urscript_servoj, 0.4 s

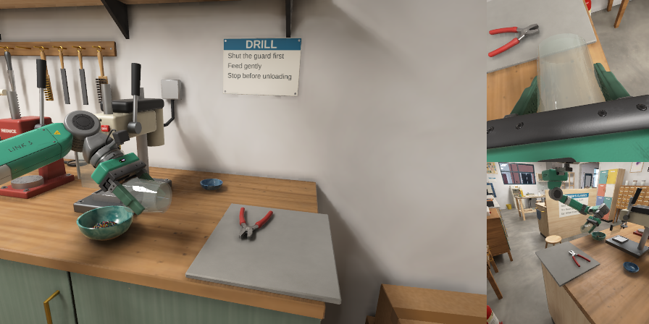R joints -79 60 81 105 -109 -87 -112, 416 47 978, -4 -75 -66, -100 5 0, 76. Torso joints 152. Camera -121 -289 1239, 94 21 -26, 22 -97 3
servoj([-1.3774, 1.0557, 1.4199, 1.8317, -1.8999, -1.5243, -1.9626])
rq_move(80)
set_torso([0.152])

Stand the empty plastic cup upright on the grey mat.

servoj([-1.2813, 1.1921, 1.4965, 2.0550, -1.7089, -1.4933, -2.1828])
rq_move(91)
set_torso([0.151])
